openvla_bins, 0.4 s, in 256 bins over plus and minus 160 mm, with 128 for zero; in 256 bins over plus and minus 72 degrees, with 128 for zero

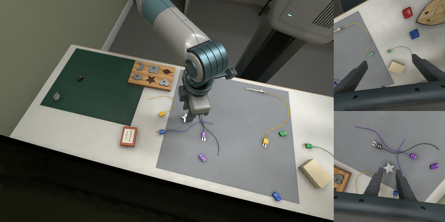R 75 8 572, -2 42 91, 15 90 -42, 36. L 529 41 426, -3 42 91, 88 45 -18, 128. Base. Camera 1359, 3 -42 -91

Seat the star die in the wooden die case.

128 138 150 128 128 128 73 128 128 128 128 128 128 255 128 128 128
